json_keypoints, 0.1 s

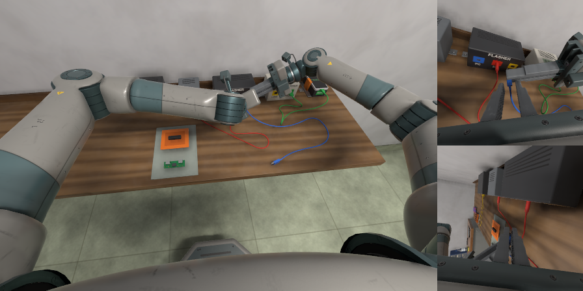R 667 -163 98, -1 87 -50, 1 -50 -87, 6. L 632 -155 99, 71 -34 -61, 1 -87 50, 26. Base. Camera 128 -10 565, 57 -6 -82, -10 -100 0
{"right": {"points": [668.6, -267.0, 158.0, 667.0, -156.6, 109.3, 667.2, -169.3, 87.2]}, "left": {"points": [547.1, -114.3, 173.1, 632.8, -175.5, 110.9, 632.1, -135.2, 87.8]}, "base": [0.0, 0.0, 0.000]}

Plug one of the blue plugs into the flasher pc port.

{"right": {"points": [668.5, -266.7, 158.2, 666.9, -157.7, 107.1, 667.1, -167.7, 89.8]}, "left": {"points": [551.0, -115.8, 169.9, 636.7, -177.1, 107.9, 636.1, -136.8, 84.7]}}
